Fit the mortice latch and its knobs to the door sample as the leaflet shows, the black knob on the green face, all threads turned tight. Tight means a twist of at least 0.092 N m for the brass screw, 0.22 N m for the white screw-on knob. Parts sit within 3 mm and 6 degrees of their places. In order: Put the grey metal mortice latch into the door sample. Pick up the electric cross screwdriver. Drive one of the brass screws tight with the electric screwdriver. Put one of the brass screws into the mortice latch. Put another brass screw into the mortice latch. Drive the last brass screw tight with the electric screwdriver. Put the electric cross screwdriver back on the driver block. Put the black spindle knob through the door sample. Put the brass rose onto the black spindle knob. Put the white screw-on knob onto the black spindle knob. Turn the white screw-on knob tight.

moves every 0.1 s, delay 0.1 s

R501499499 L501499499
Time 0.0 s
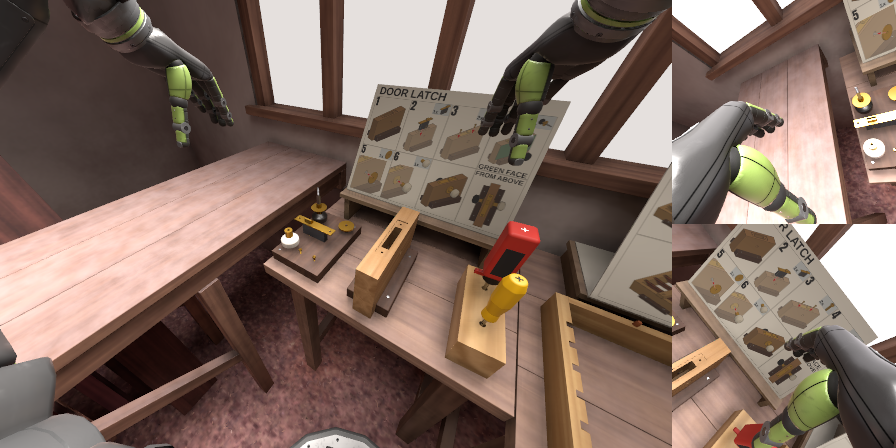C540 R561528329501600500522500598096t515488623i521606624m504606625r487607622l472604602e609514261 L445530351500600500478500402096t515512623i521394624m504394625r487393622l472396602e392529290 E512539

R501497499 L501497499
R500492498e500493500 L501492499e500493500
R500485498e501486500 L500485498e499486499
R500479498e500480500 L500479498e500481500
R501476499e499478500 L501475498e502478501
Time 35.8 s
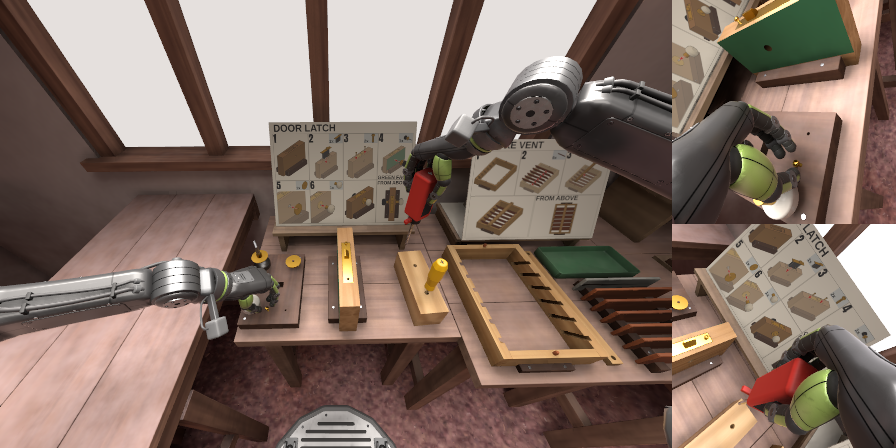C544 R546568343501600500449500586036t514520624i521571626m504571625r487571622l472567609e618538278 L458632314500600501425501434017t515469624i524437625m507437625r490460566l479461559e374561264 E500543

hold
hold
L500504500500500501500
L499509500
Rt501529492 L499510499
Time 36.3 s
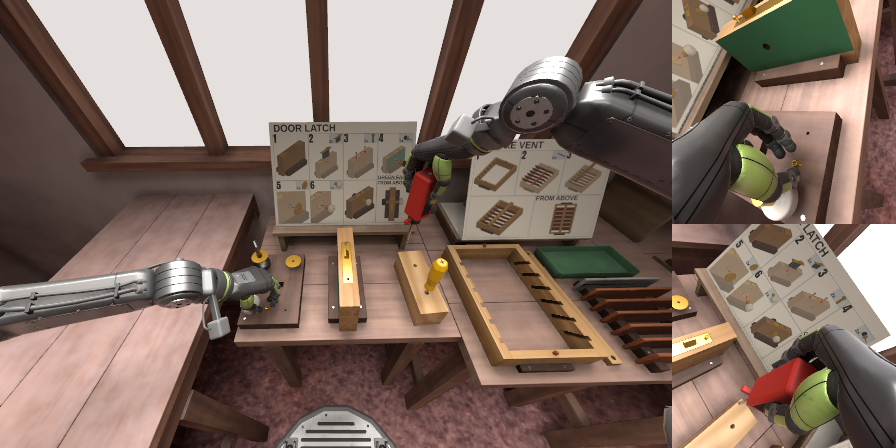C544 R546567343501600500449500586036t514520624i521571626m504571625r487571622l472567609e618538278 L458633314499600501425500434017t515469624i524437625m507437625r490460566l479461559e375561265 E500543

L499508499
L500504499
hold
hold
Lt500496500i500505500m500505500
hold
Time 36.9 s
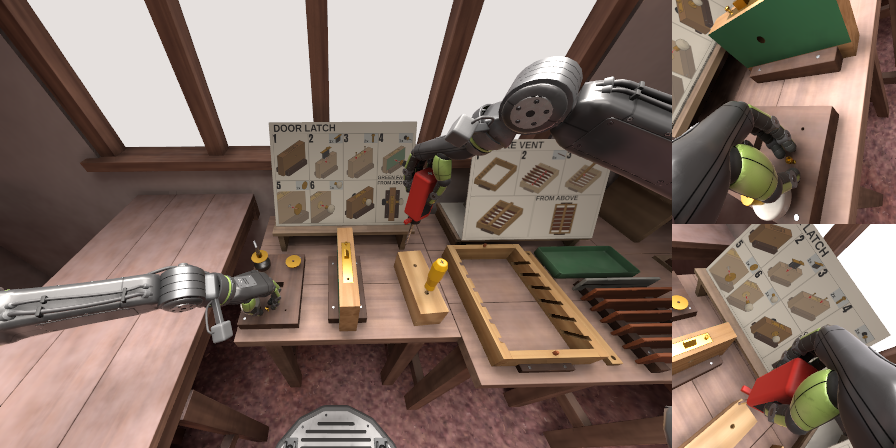C544 R546567343501600500449500586036t514520624i521571626m504571625r487571622l472567609e618538278 L457636314499600501425500434017t515469624i524437625m507437625r490460566l479461559e375563265 E500543

Li500506500m500505500
Lt500496500i500506500m500505500
Li500506500m500505500
Lt500497500i500506500m500505500
Lt500496501m500505500
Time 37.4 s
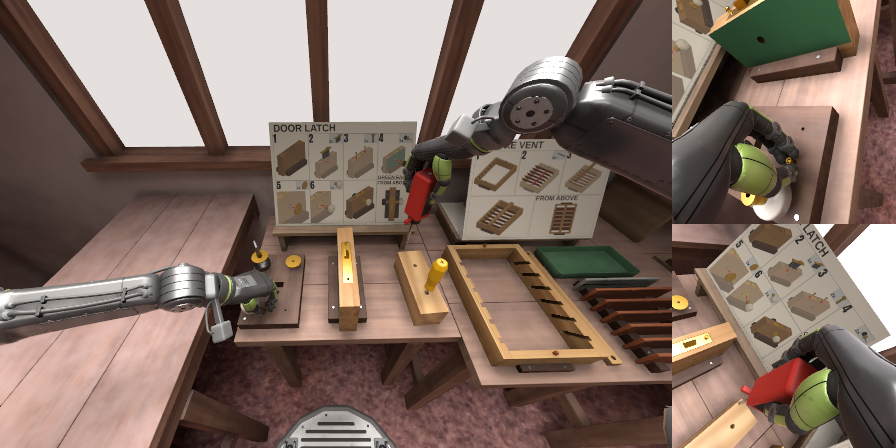C544 R546567343501600500449500586036t514520624i521571626m504571625r487571622l472567609e618538278 L457636314499600501425500434003t515464624i524446626m507445626r490460566l479461559e375563265 E500543

Lt500499499i499501499m500500499
Rt502529492 Lt500500499r500500499
L500500499l500500499
hold
Lt500499500r500500499
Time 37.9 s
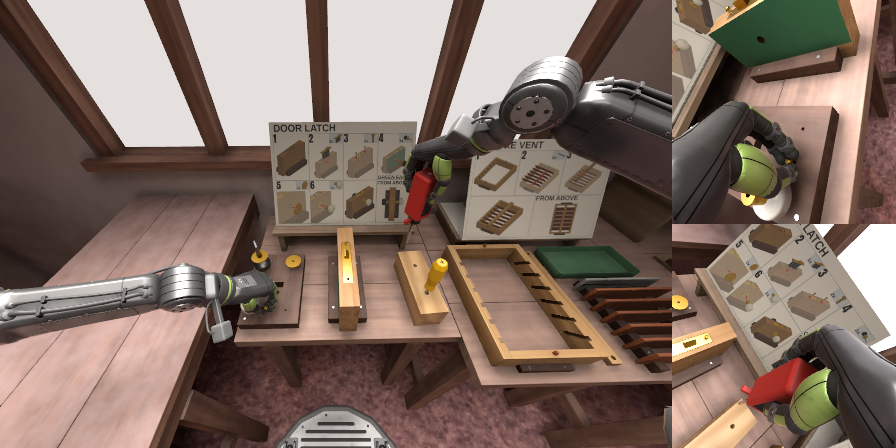C544 R546567343501600500449500586036t515520625i521571626m504571625r487571622l472567609e618538278 L457636314499600501425500434003t515464624i523447625m507445625r490460565l479461559e375563265 E500543

hold
L500498499
L500494499
L500489499
L500488499
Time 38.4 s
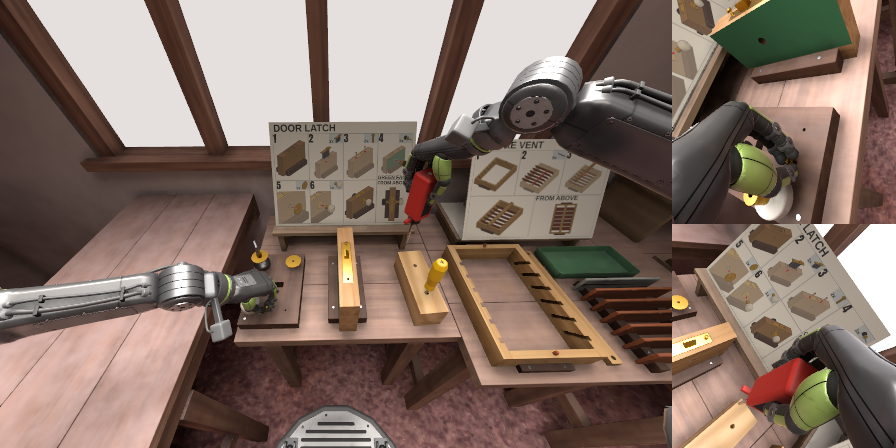C544 R546568343501600500449500586036t515520625i521571626m504571625r487571622l472567609e618538278 L457635314499600501425500434003t515464624i523447625m507445625r490460565l479461558e375562265 E500543

L500490499
L500493499
hold
hold
hold
L503489499
